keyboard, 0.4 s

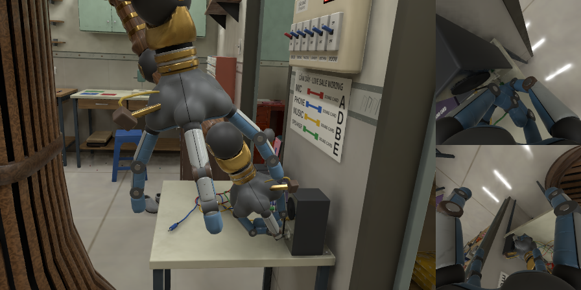R -7 200 488, 25 97 3, -10 0 100, 195, tips 0 -110 179, 109 0 179, 0 109 179, -109 0 179. L 165 424 734, 51 86 8, 15 0 -99, 2, tips 0 -3 165, -27 0 110, -1 -24 168, 15 0 139. Base. Camera 1248, 1 26 96, 100 -4 0

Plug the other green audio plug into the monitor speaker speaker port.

L> d5 w1 x2 thumb 0 -2 -1
